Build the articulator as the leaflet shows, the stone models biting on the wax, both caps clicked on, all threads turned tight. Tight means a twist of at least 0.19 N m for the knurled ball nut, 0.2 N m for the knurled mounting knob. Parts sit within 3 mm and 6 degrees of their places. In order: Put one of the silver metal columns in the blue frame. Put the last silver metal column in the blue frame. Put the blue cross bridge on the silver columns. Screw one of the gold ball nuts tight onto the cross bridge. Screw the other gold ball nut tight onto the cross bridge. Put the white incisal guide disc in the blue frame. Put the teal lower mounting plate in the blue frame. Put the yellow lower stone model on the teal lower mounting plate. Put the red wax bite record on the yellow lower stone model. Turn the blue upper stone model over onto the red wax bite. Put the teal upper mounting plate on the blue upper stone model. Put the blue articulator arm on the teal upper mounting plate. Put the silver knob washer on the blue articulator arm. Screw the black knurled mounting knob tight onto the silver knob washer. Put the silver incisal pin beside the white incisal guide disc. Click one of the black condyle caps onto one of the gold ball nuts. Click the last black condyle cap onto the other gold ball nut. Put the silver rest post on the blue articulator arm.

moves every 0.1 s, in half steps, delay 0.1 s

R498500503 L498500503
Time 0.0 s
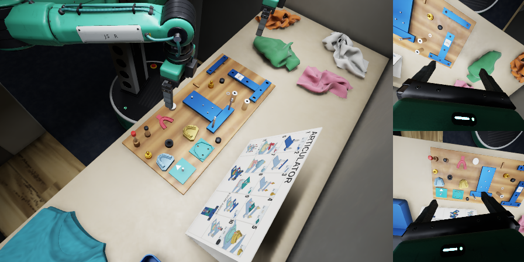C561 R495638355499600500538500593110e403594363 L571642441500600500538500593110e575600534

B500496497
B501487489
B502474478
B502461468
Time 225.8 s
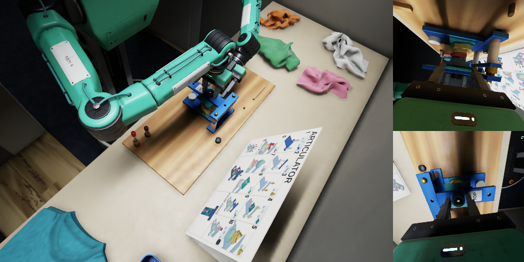C561 R524675384500600500415500552038e451630327 L529679389444546431578499437065e570650520

R498500501500394500500e504490502
R498500501499394498500
R497500500499396498500
R497500500500396500500
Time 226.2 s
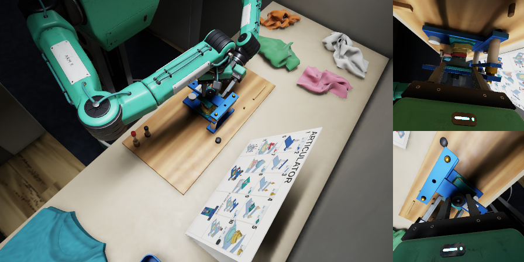C561 R524675384500600500403500476038e451629327 L529679389444546431578499437065e570651520

R498502501500394500500e500496500
R498502501499392498500
R497502500499396498500
R497502500500396500500
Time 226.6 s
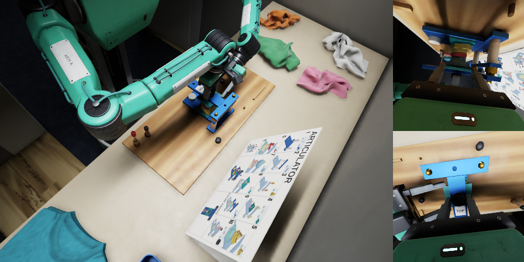C561 R524675384500600500448500414038e451628327 L529679389444546431578499437065e570650520

R497500500500394500500e499494498
R498500501500402500500
R498500501500438500500
R498502501500478500500
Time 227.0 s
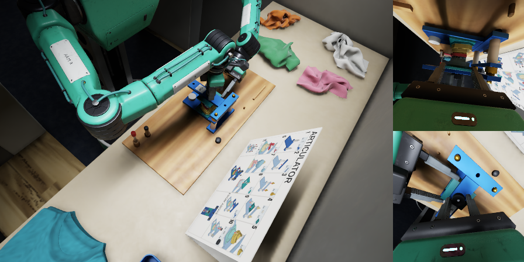C561 R524675384499600500518500402038e451628327 L529679389445546431578499437065e570651520

hold
R497502500500500500462
hold
hold
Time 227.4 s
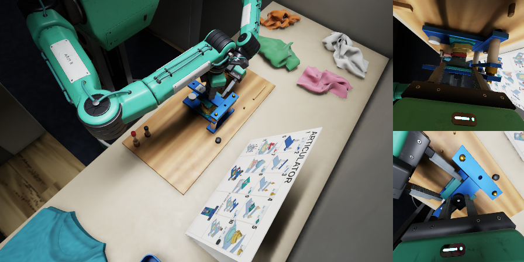C561 R524675384499600500523500403030e451628327 L529679389444546431578499437065e570651520

hold
R498500501502504499500
R498504501502516499500
R498506501500534500500
R498506501500564500500e499498498
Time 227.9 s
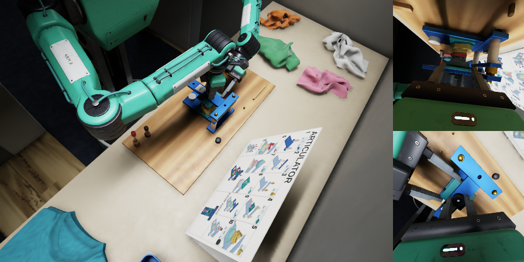C561 R524675384500600500518500402030e451628327 L529679389444547431577499437065e570650520

R498506501500590500500
R497506500502602499500
R497506500502606499500
R497506500500606500500
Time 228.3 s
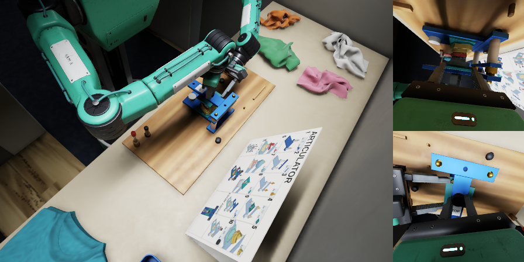C561 R524675384500600500469499405030e451628327 L529679389444546431578499437065e570651520

R497506500500606500500e500500500
R497506500500606500500
R497506500502606499500
R497506500502606499500
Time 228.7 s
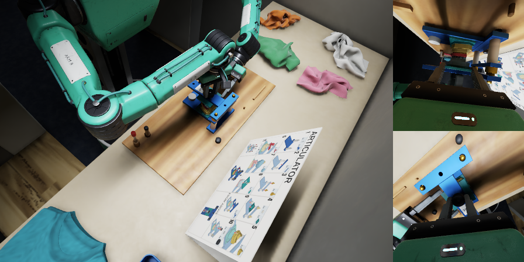C561 R524676384500600500407500463030e451628327 L529679389445547431578499437065e570651520

R497506500500604500500
R497506500500604500500
R497506500500606500500e500500500
R497506500500606500500
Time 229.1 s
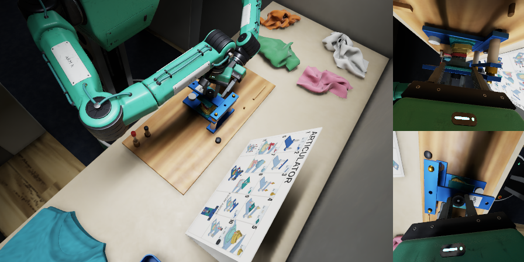C561 R524676384500600500408500539030e451630327 L529679389444546431577499437065e570651520

R496506498500606500500
R496504498500608500500
R496504498500608500500
R497504500500604500500e501506502
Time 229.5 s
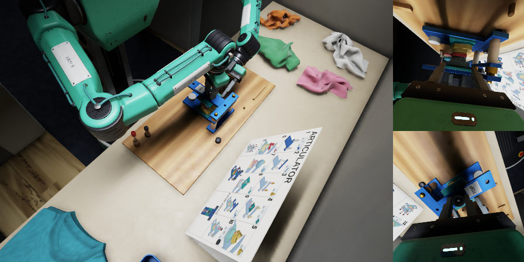C561 R524676384500600500462500593030e451631327 L529679389444546431577499437065e570651520

R496504501500606500500
R496504501502606499500
R496504501502606499500e496506498
R496504501500606500500
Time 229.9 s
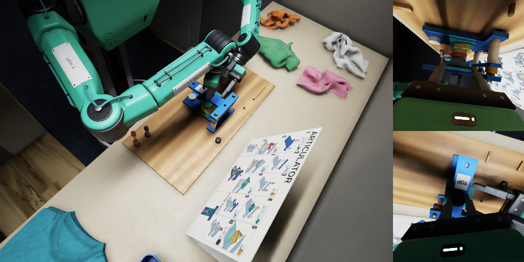C561 R524676384500600500538500593030e451633328 L529679389444547431577499437065e570651520

R496504501500598500500
R496504501502562499500
R496504501502524499500
hold
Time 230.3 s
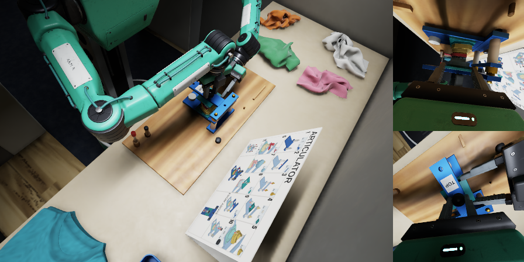C561 R524676383500600499586500551030e451634328 L529679389444547431577499437065e570651520

hold
R498504501500524500500
R498504501500548500500
R498504501502560499500e499500498
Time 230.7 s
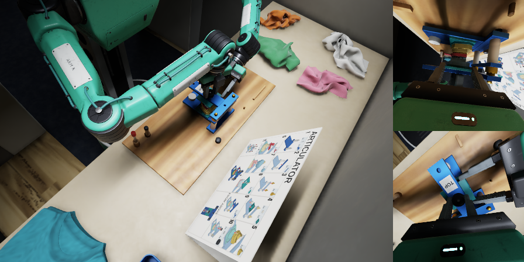C561 R524676383500600500588500548030e451634328 L529679389444547431577499436065e570651520

R497504500502556499500
R498504501502536499500
hold
hold
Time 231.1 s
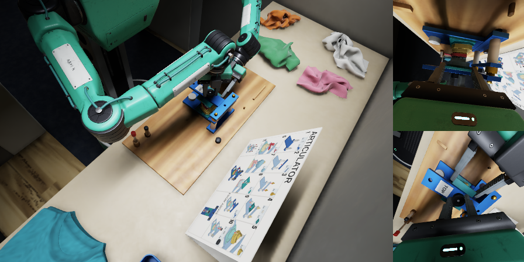C561 R524676383500600500599500510030e451634328 L529679389444546431577499436065e570651520

R498504501502522499500
R498504501502538499500
R498504501500530500500
hold
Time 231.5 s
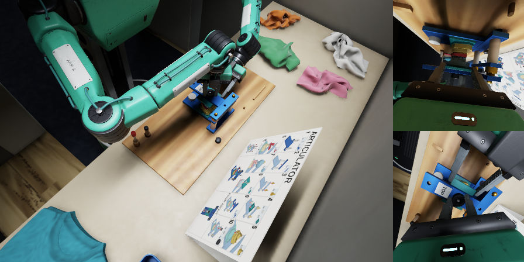C561 R524676383500600500600500497030e451635328 L529679389444546431577499436065e570651520

hold
R498504501502504499510 L497500500500498500515
hold
hold
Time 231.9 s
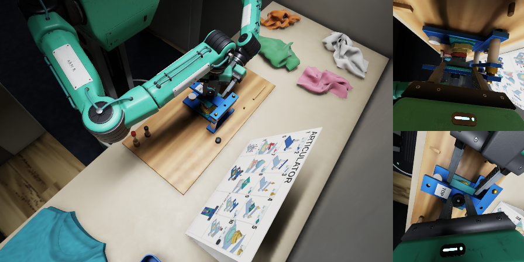C561 R524676383499600500600501492030e451635328 L529679389444546432577499436065e570651520

hold
L498502501
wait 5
L496500498
hold
